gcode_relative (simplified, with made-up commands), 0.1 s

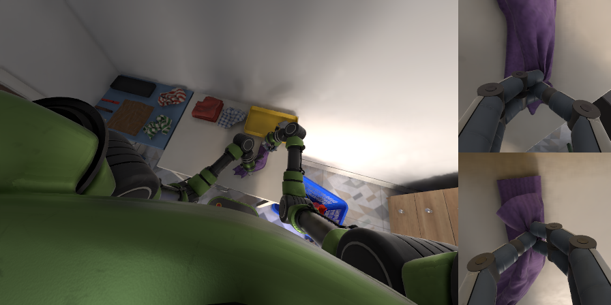R 525 -88 836, 0 0 -100, 2 -100 0, 0, tips 0 -7 145, 12 3 146, -12 3 146. L 362 0 836, 7 -4 -100, -78 -62 -3, 0, tips 0 2 142, 12 1 145, -12 2 145. Base. Camera 89 18 1670, 37 12 -92, 31 -95 0

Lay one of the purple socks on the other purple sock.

T1 G91 G1 X1.8 Y2.6 Z-4.0
T2 G91 G1 X1.3 Y1.7 Z-4.6 A0.2 B0.4 C-0.2 S0.0
